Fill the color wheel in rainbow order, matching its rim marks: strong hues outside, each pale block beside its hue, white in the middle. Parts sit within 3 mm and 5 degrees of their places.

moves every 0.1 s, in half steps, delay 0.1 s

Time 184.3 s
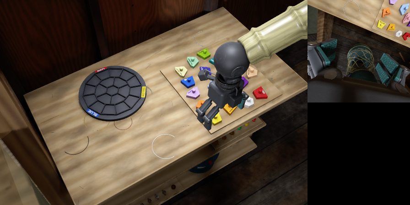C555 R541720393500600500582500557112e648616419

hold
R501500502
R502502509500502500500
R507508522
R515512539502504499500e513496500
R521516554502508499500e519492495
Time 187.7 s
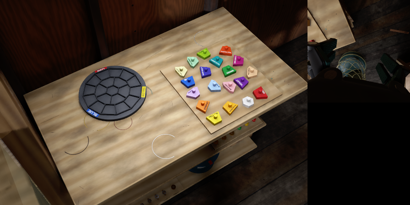C555 R656760483500600500599500488112e705612420

hold
hold
B500500502
B500500507
B500500514
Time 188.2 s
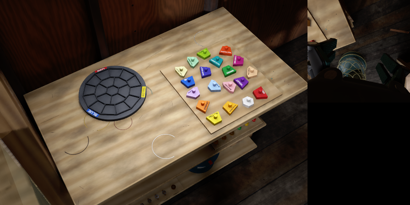C555 R655760483500600500599500488112e704612421

B500500521
R497500500 B500500528
B500500535
R497500499 B500500542
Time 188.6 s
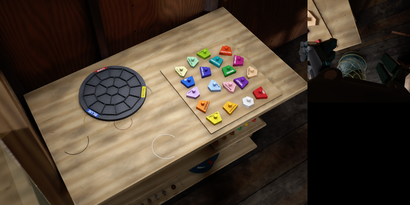C555 R643760482500600500600500495112e695612425

B500500548
B500500554
B500500560
R497498499500498500500 B500500565
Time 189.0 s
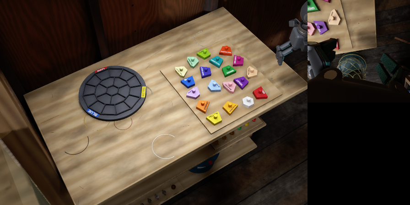C555 R617760479500600500599500511112e676612430

B500500568
B500500572
R499500498 B500500576
B500500578
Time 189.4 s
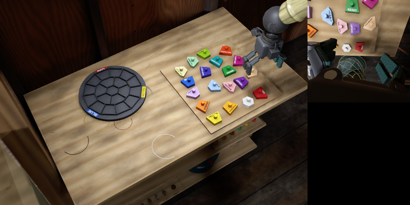C555 R583760468500600500595500532112e651612433

B500500580
B500500582
B500500583
B500500582
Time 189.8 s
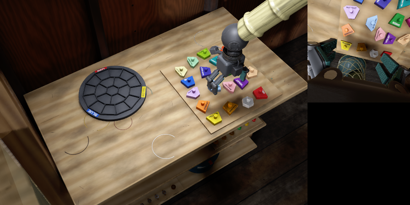C555 R548760446500600500584500555112e622612429

B500500582
B500500581
B500500579
B500500577
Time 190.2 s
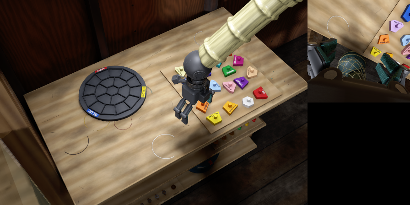C555 R518760416500600500567500574112e595612418

B500500573
B500500570
B500500565
B500500560
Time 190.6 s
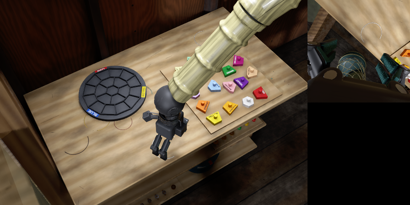C555 R500760384500600500549500587112e574612404

B500500555
B500500550
R502500501 B500500544
B500500537
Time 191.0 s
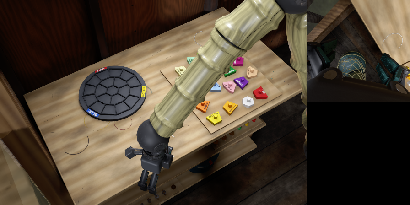C555 R491760359500600500535500594112e561612391

B500500530
R502498501 B500500523
B500500516
R500500503500502500500 B500500509
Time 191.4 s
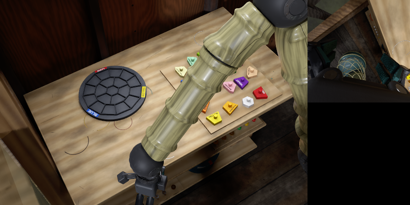C555 R488760345500600500526500596112e556612384

B502500501
B510500490
B522500476
R497502500 B533499464
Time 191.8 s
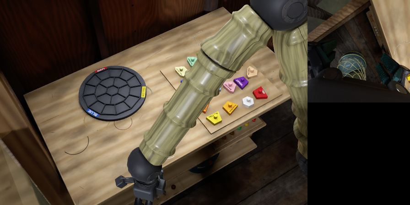C555 R486760346500600500528500596112e554612384

R499502501 B543498454
B552497446
R500500500 B558497440
B562497437
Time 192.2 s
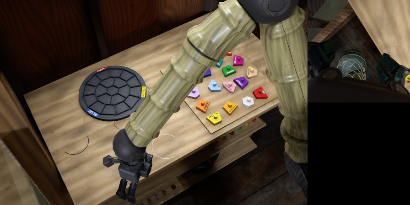C555 R473760363500600500542500591112e546612391

B564496434
B563496434
B560497440
B554497446
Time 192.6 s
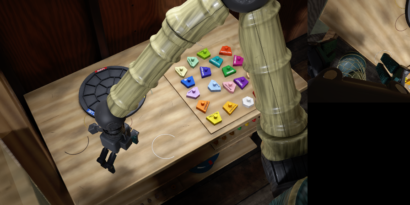C555 R460760387500600500559500580112e538612400

B546498453
B536498464
R501498498 B525499474
B513499488
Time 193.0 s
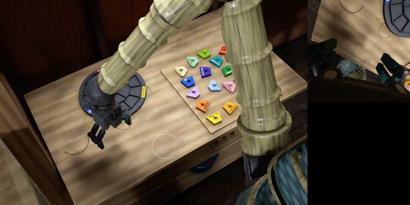C555 R454760405500600500570500572112e533612407

R499498496 B504500494
R501496496 B500500489
B499500478
R503500503 B499500467
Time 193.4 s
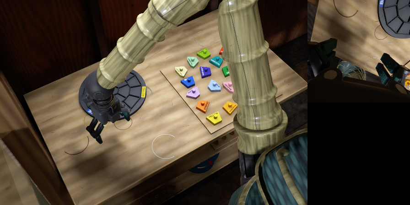C555 R455760409500600500572500569112e536612408

B500500456
B500500448
B500500440
R502500500 B500500434
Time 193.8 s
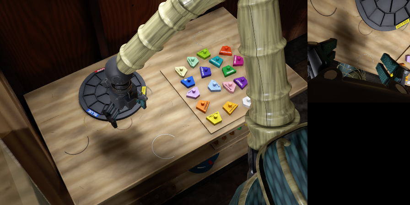C555 R472760426500600500581500559112e553612414

B500500429
B499499425
B499499423
R502498500 B500499422
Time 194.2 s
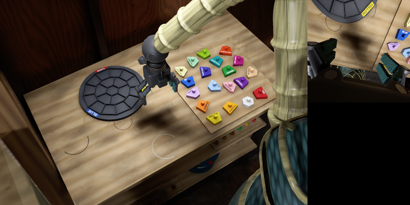C555 R502760447500600500592500539112e579612418

B500499423
B500499425
B500499429
B500499434
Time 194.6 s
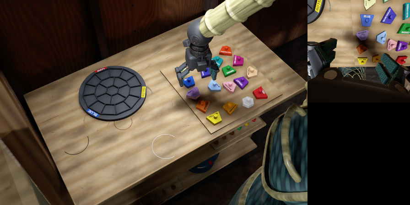C555 R539760462500600500599500517112e606612416

R497500499 B500499442
B499499450
R497498499 B499499459
B500499468
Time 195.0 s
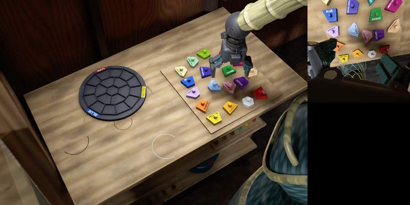C555 R566760467500600500600500500112e624612410

R497500499 B500499479
B500499490
R496500498
hold
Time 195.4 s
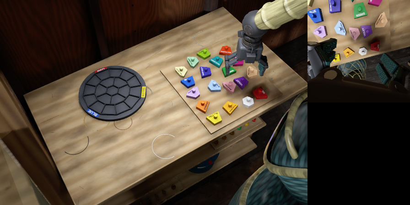C555 R575760468500600500600500495112e628612409

hold
R500498500
hold
hold
R519504500500506500460 B500500500
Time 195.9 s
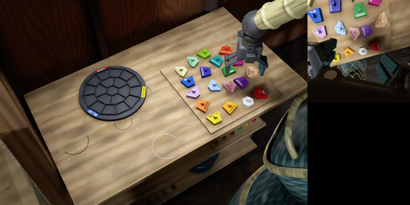C555 R575760468500600500600500495112e628612409

R542510498500512500460
R561522498500512500460
R568536498502512499460
R561544498502514499460
